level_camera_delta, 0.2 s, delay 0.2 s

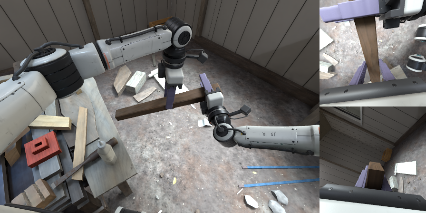R 178 406 493, -8 1 100, 26 97 1, 30. L 32 435 406, -5 100 -1, 9 0 -100, 46. Base. Head 10 49. Camera 1047, 0 76 65, 100 0 0

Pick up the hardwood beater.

R500499500500500500470 L500498500500500500524 E500501
